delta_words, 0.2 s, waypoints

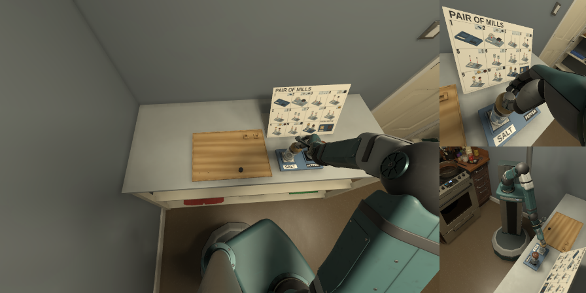R 388 703 387, -24 93 29, 76 -1 65, 20, tips 16 29 125, 24 64 126, 7 64 125. Base. Head 62 62. Camera 885, 0 88 47, 100 0 0

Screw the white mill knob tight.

R left 1 away 1 tipnear 8 ccw 14 tipright 9 open 6t499497500i500504500m500505500 B500500500
